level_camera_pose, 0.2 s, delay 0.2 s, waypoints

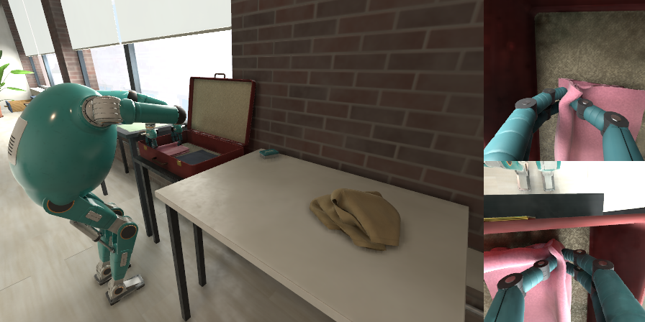R -578 507 1425, -12 99 11, -73 -16 67, 4, tips 0 -18 144, 12 3 146, -12 3 147. L -451 509 1559, -11 99 11, 73 16 -67, 3, tips 0 14 144, 12 -4 147, -12 -8 145. Base. Camera 552, 0 38 92, 100 0 0
R355627606488599511427484567004t500500500i500500500m500500500 L387627640489599511573516433003t500500500i500500500m500500500 B500500500

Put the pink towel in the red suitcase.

R355627606488599511427484567031t500490501i500524501m500522500 L387627640489599511573516433032t500513502i500480500m500481501
